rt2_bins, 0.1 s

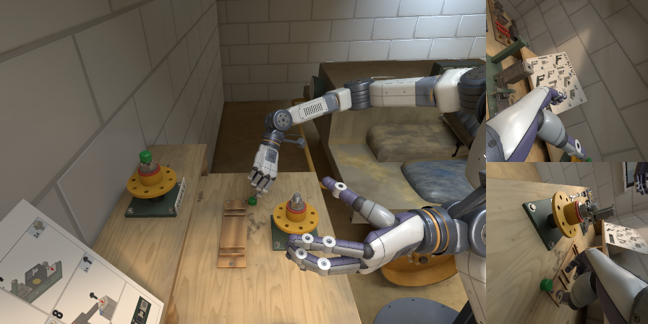R 645 -215 64, 49 6 -87, -11 99 1, 25, tips 15 19 124, 16 74 125, 6 43 74, -10 40 66, -21 39 59. L 567 207 370, 86 -49 15, -51 -84 15, 96, tips 15 12 123, 21 -106 124, 4 -106 125, -13 -107 122, -28 -104 102. Base. Camera 647 511 658, 4 -83 -56, -100 -2 -4

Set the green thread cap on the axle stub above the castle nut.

0 129 126 125 129 125 128 189 128 128 128 128 128 128 128 128 128 128 128 128 128 128 128 128 128 128 128 128 128 0 128 128 128 128 128 128 128 128 128 128 128 128 128 128 128 128 128 128
